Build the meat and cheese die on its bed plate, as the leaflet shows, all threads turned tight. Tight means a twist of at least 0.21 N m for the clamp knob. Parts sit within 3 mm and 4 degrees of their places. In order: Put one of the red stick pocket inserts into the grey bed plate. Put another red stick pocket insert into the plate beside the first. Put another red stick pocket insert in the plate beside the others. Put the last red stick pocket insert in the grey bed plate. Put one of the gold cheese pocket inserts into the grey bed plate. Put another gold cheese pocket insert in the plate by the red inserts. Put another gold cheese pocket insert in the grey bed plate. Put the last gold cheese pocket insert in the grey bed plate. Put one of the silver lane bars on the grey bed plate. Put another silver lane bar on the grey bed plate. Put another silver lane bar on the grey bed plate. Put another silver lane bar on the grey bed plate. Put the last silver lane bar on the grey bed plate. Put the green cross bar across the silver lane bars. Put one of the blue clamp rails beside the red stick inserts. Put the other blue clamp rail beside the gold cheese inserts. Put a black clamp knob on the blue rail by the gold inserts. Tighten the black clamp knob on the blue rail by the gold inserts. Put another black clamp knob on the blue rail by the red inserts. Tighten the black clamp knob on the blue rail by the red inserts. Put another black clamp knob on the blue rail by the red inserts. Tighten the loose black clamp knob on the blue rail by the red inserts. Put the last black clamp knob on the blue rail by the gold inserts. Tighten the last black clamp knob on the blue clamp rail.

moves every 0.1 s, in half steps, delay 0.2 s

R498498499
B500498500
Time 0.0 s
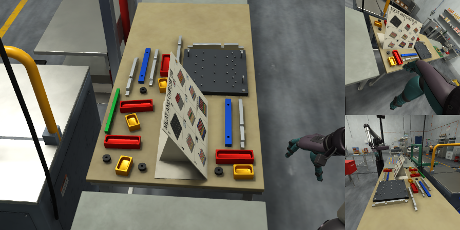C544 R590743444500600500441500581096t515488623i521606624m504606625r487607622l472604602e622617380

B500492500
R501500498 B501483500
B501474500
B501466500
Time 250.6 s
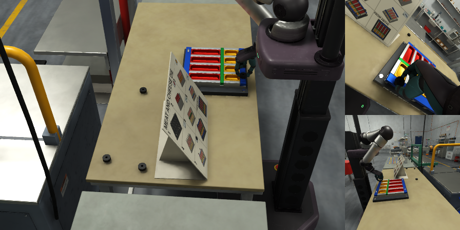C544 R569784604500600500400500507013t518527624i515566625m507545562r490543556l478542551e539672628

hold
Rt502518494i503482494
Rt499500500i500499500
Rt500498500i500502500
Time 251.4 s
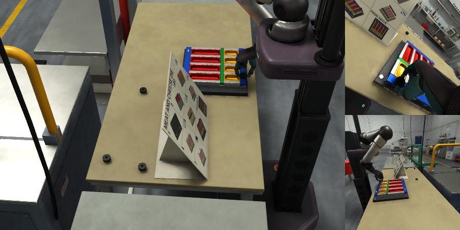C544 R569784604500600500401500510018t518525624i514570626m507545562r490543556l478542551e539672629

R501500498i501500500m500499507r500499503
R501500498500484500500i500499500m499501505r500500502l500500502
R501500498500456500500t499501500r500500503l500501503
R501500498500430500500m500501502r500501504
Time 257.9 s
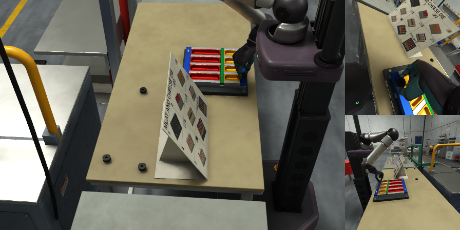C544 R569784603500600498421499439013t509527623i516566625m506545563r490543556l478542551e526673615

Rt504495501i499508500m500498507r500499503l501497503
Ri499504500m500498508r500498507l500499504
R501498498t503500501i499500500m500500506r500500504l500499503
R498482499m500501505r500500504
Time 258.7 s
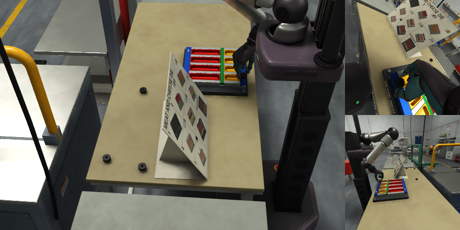C544 R569781604500600499421499439024t514520624i515574625m506543573r490541563l478539556e525671614

R373480508500462500500r500499501
R366494507500462500500r500499501l500500502
R363498504500466500500
R362498499502474501500r500500501
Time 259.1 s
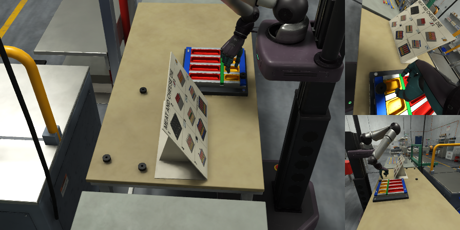C544 R554775605500600499432500426023t515520624i515574625m506543574r490541565l479539558e517660599

R364498494502482501500
R363498489502488501500
R365500487
R363498486502494501500e488500450
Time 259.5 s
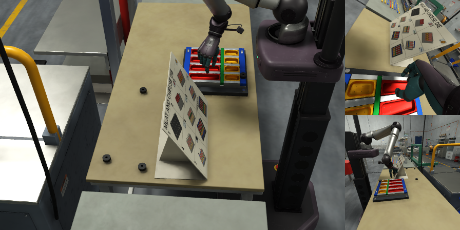C544 R530774605501600500446500416023t515520624i515574625m506543574r490540566l479539560e513654585

R363498486e489508455
R363498486500494503500e489512461
R365498487500494503500
R365498487
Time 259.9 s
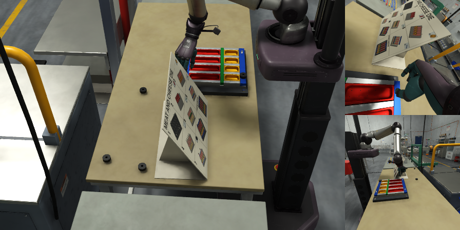C544 R506774603501600500449500414023t515520624i515574625m506543574r490540566l479539560e511654576

R365498487500494500500
R365500487
R367502487502494501500
R383522488
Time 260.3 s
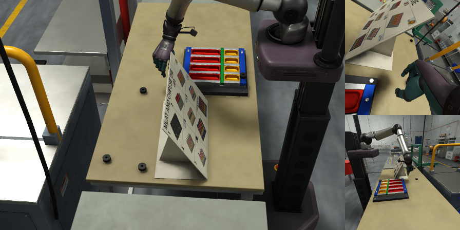C544 R483774601500600500452500412023t515520624i515574625m506543574r490540566l479539560e509657572

R407546490500496503500
R443562495
R473560497
R494540500
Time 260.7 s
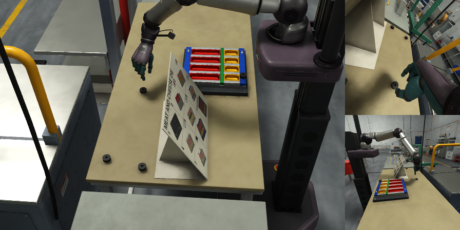C544 R462777599501600500455501411023t515520624i515574625m506544574r490540566l479539560e508667572

hold
R503506500
hold
hold
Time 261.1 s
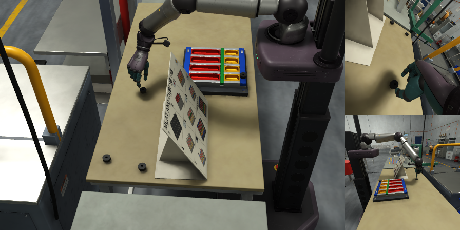C544 R458786599500600500455500411023t515520624i515574625m506544574r490540566l479539560e507675574

hold
R502512501
R502526501
R503542500
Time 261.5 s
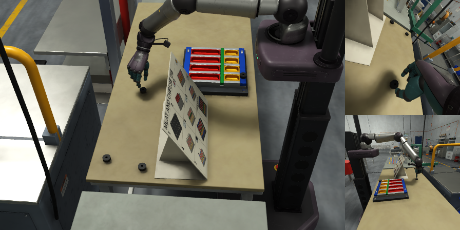C544 R458786599500600500455500411023t515520624i515574625m506544574r490540566l479539560e507675574

R503548500
R503544500
R503536500
R501522498
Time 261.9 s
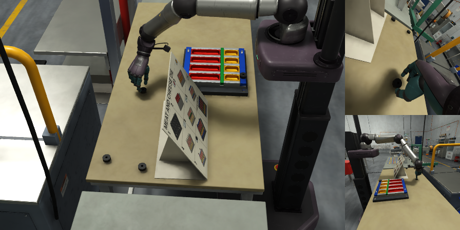C544 R458793599500600500455500411023t515520624i515574625m506544574r490540566l479539560e508680576

R501510498
hold
Rt501505500i500496500
hold
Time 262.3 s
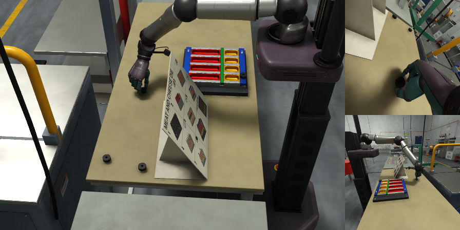C544 R458797599500600500455500411023t515520624i515574625m506544574r490540566l479539560e508684577

Ri500496500
Rt500504500i500496500
Rt500504500i500496500
Ri500495500
Rt500506499i500493499
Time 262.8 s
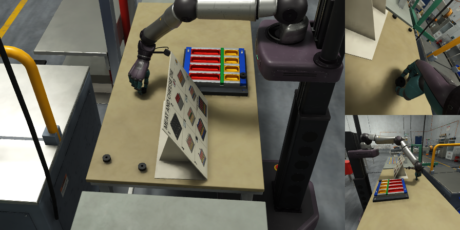C544 R458797599500600500455500411015t515526624i515569625m506544574r490540566l479539560e508684577

Rt502519494i503480494m500500498r500500497l500500498
Rt503532487i505469487m500500497l501500497
Rt504535485i506467485m500500497r500500497
R503494500t504535485i505465484m500500497r500500497l501501497
R503476500m500500497r500500497
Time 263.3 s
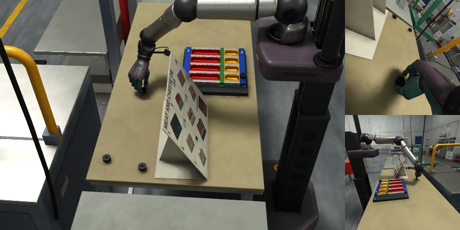C544 R458797599500600500455500411012t515528624i516567625m506544572r490540564l479539558e508684577

R502450501m500500497r500500497l500500498
R502416501m500500497r500500497l500500498
R508394507
R527394527500502500500m500500497r500501497l500501498
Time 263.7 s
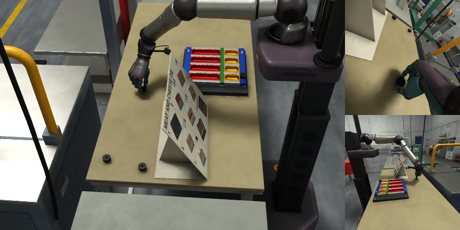C544 R458794599500600500455500411011t515529624i516567625m506544568r490540561l479540555e508681576

R550412552501506498500
R573446578501510498500m500500497l500501498
R587474595498512499500
R594492602498514499500m500501498r499501499l500501499
